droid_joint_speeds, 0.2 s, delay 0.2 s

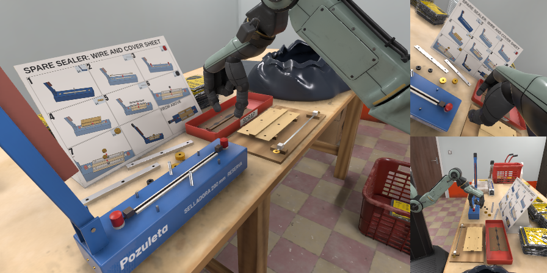R joints -68 17 114 -4 -94 4, 285 524 133, 0 0 -100, 47 88 0, 26, tips 19 22 149, 20 83 150, 8 52 90, -13 48 79. Torso joints 632. Base. Camera -239 406 352, 83 28 -48, 27 -96 -9

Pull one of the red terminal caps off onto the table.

[-0.13, -0.09, 0.10, -0.09, -0.02, 0.12, 0.87, 0.000, 0.015, -0.002, 0.004, -0.016, -0.005, 0.000, 0.000, -0.005, 0.000, 0.000, 0.000, 0.000, 0.000, 0.000, 0.00]
